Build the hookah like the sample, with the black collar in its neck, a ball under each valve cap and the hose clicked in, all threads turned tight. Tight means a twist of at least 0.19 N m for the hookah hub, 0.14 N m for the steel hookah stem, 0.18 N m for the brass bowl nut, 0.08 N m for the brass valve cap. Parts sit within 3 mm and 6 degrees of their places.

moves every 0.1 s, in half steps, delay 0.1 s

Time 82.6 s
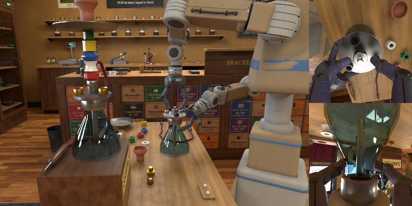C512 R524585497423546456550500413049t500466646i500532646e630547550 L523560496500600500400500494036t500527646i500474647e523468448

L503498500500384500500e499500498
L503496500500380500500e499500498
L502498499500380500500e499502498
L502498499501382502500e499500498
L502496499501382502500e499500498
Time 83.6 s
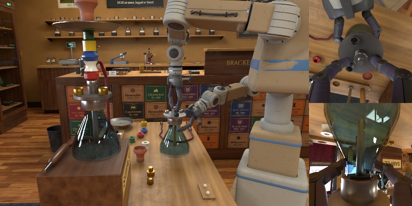C512 R524585497423546456550500413049t500466646i500532646e630546550 L523561496500600500546500411035t500526646i500474647e522469448

L503518500
Lt500502502
hold
Lt500503503
Rt500530491i500460483 Lt500499503i500506500
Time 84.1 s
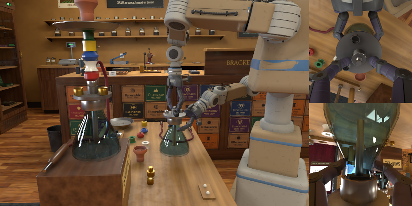C512 R524585497423546456550500413049t500466646i500531646e630546550 L523562496500600498551499414033t500524644i500474647e523469449

Lt500492502i500512500
L504516499504504502500t500492502i500501500
Lt500498501i500503499
L502520499504506502500t500489495i500524490
Rt500530490i500462484 L500520500504506502500t500476488i500544477
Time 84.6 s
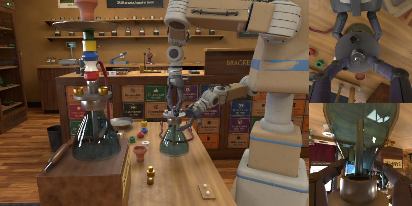C512 R524585497423546456550500413048t500465646i500530646e630546550 L523561496500600498550499413031t500520646i500473648e523469449

L502518499504512502500t500467481i500554465
L505510493503534500500t500471484i500549468e499496496
L505510496502560499500e503492503
L505510496500588500500t500473485e505488506
L506510498500608500500e505486506
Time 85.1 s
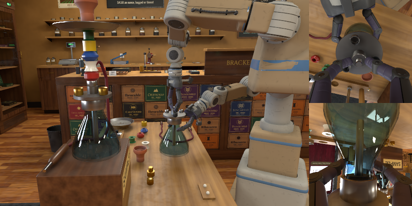C512 R524585497423546456550500413048t500465646i500531646e630547550 L523563496499600500523500403021t500516643i500478645e523467449

L506510498500620500500
L507510496499624498500
L507510496499622498500
L509510495499622498500
L509510495499622498500
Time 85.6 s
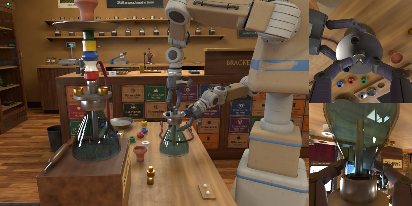C512 R524585497423546456550500413048t500465646i500531646e630547550 L522563497499600500429500430021t500517643i500479645e525462450

L509510495497622500500e500506503
L508510494497622500500e498508501
L506510492499620498500e497510500
L506510492499620498500e500506503
L503510492497620500500e498508501
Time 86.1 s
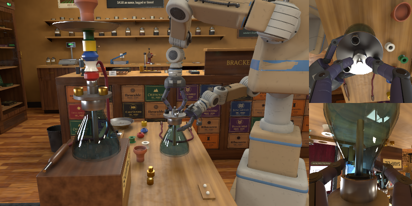C512 R524585497423546456550500413048t500466646i500531646e630547550 L523563497499600501404499527021t500517643i500480645e526461451

L503510492497620500500e500512506
L502510490497620500500e498506501
L501510492497618500500e497508500
L499510493497620500500e498508501
Rt500530490i500460483 L499510493497620500500e498508501
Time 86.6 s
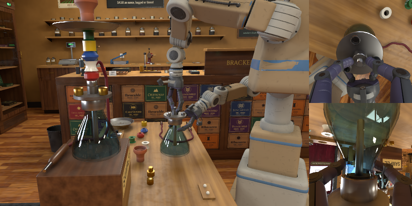C512 R525585497423546456550500413048t500466646i500531646e630547550 L524563497499600501475499597021t500517643i500480645e526461451

L498510494497620500500e498508501
L496510495498618501500e501510507
L496510495498620501500e500512506
L496510495498620501500e501510507
L497510497498620501500e501510507
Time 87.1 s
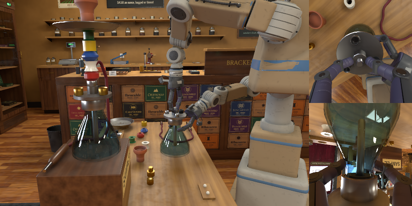C512 R524585497423546456550500413048t500466646i500531646e630547550 L524563496500600501571499570021t500517643i500480645e525462451

L497510497498612501500e504500507
L497510497498600501500
L499510498498564501500
L499510498500526503500
hold
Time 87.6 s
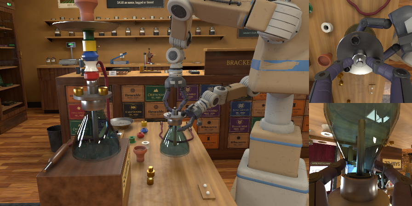C512 R524585497423546456550500413048t500466646i500531646e630547550 L524563496500600500600500501021t500518643i500480645e527460452

hold
L502498499500500500500
hold
hold
Lt500474487i500542474
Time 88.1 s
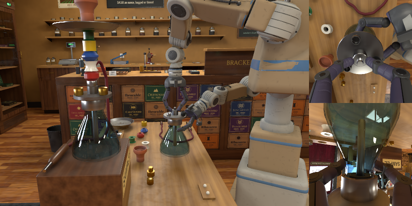C512 R524585497423546456550500413048t500466646i500531646e630547550 L524563496501600500600499501020t500517643i500480645e526459451

L502498499500500500500t500478490i500538479
Lt500482493i500533484
Lt500486495i500528487
L504498499t500490497i500522491
L502498499500500500500t500494499i500516494
Lt500498500i500510497
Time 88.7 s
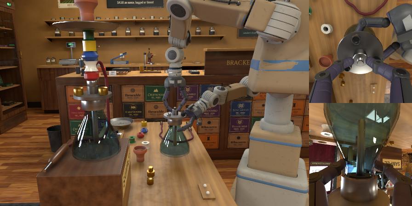C512 R524585497423546456550500413048t500466646i500531646e630547550 L524562496501600500600499501021t500518643i500480646e526459451

Lt500500501i500505499
hold
hold
L503502500500502503500t500499500i500503499
L503510500500504503500i500501500
L502514499500504503500t500502500i500498500
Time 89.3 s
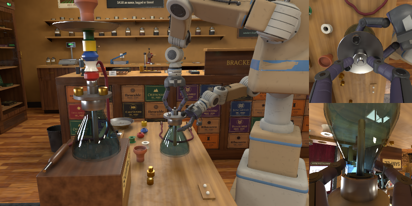C512 R524585497423546456550500413048t500466646i500531646e630547550 L524562496501600500600499501024t500519644i500479646e526460451

Lt500503500i500497500
L500504500500502503500
hold
L502500499
Lt500502501
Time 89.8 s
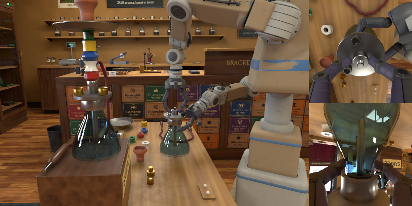C512 R524585497423546456550500413048t500466646i500531646e630547550 L523564496500600500600500499030t500522644i500476646e527460452

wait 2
L503494497t500502500
L503486497
L503480497500488500500t500503500
L503478497500462500500
L502484499500430500500t500501501
L502492499500404500500t500501501i500499500
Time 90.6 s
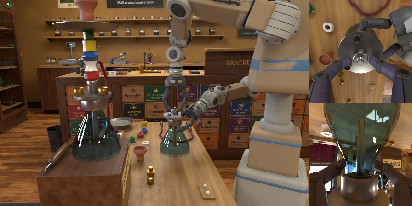C512 R524585497423546456550500413048t500466646i500531646e630547550 L524561496499600500599501511032t500525644i500476646e526459451

L502498499500388500500
L502500499500382500500t500501501
L503498500500384500500i500499500
L504496499503384500500
L502498499501382502500
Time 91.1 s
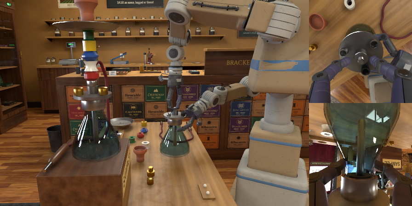C512 R524585497423546456550500413048t500466646i500531646e630547550 L524561496500600500539500592035t500526646i500474646e523466448

L502498499500382500500
L503498500500384500500e496516498
L502498499500382500500e499502498
L502498499500384500500
L503496500500384500500e501502504
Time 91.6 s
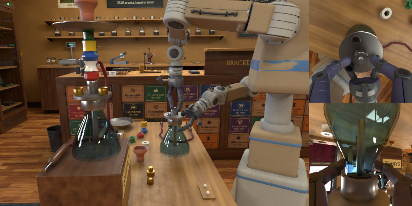C512 R524585497423546456550500413048t500466646i500531646e630547550 L523561496499600500440500580035t500526646i500474646e522469447

L503498500500382500500e500502503
L502498499501382502500e501494502
L502500499500382500500
L502496499502382499500e501500502
L502496499502382499500
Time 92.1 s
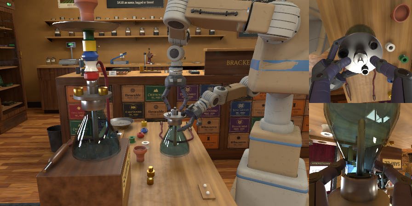C512 R524585497423546456550500413048t500466646i500531646e630547550 L524561496499600500400499498035t500526646i500474646e522469447

L503498497500382500500e501496502
L503498500500380500500
L503498500500384500500e504498507
L502498499500380500500
L502498499501384502500e501496502
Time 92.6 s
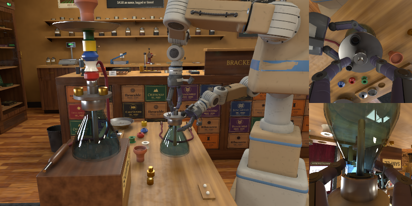C512 R524585497423546456550500413048t500466646i500531646e630547550 L524561496500600500453500412035t500526646i500474646e522469447

L502500499501384502500
L502502499500392500500e500498500
L502508499502414499500
L502516499500456500500e500506503
L502516499
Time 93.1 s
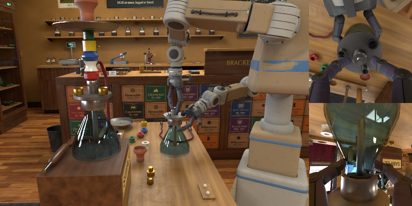C512 R524585497423546456550500413048t500466646i500531646e630547550 L524562496500600500548500412035t500526646i500474646e522470448

hold
L503502500
hold
hold
Lt500489500i500510500
